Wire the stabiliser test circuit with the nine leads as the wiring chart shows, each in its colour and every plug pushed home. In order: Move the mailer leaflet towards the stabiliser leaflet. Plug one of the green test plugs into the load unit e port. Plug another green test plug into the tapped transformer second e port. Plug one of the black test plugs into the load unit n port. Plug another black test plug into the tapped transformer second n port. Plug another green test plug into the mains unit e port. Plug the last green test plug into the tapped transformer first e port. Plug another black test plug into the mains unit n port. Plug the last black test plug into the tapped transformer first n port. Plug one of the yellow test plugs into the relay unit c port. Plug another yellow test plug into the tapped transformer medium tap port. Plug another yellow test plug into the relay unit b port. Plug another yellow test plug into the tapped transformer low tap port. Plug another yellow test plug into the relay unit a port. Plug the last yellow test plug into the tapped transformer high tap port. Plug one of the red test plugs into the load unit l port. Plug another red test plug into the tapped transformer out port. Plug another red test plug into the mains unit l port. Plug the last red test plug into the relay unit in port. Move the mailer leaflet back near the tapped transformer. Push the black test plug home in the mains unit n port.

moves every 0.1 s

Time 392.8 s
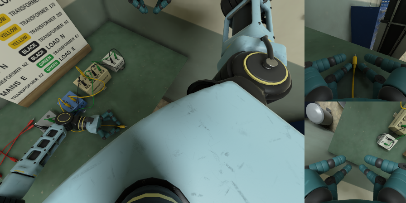C568 R497565364500600500400500504033t519476609i519524609m481517631r481483631e562543340 L457639273596529498498498400032t519524609i519476609m481484631r481515631e402590205 E460568

L500498500502502500500
L500500500
hold
Lm500501500
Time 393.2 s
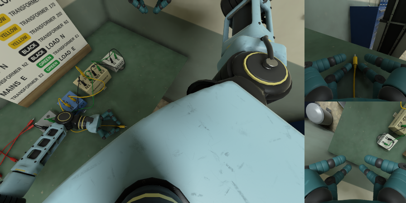C568 R497565364500600500400500504033t519476609i519524609m481517631r481483631e562543340 L457639273596529497497500400032t519524609i519476609m481484631r481515631e402590206 E460568

hold
hold
L500501499
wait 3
Lm500512497r500488497
Lm500517493r500483493
Lm500515493
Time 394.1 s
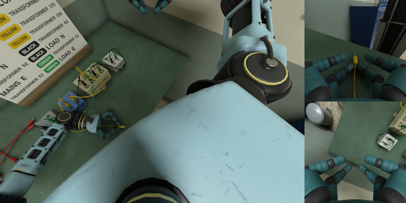C568 R497565364500600500400500504033t519476609i519524609m481517631r481483631e562543340 L457640273596529497497500400032t519524609i519476609m481489630r481512630e402590206 E460568

Lm499509495r498491495
Lm499509496r498491496
Lm499509496r498491496
Lm499509496r498491496
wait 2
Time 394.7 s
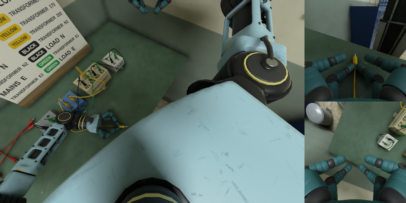C568 R497565364500600500400500504033t519476609i519524609m481517631r481483631e562543340 L457640273596529497497500400032t519524609i519476609m481491629r481509629e402590206 E460568

L501488499500504503500
L501474499501509506500
L502454501502516511500
L502439501503522516500
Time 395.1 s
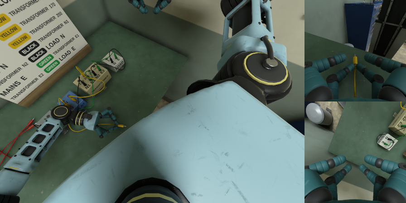C568 R497565364500600500400500504033t519476609i519524609m481517631r481483631e562543340 L458633273594534490489500401032t519524609i519476609m481491629r481509629e400588207 E460568

L502429502505528520500e483462536
L500425502507532522500e487457545
L498428504510536523500
L496434505513538524500
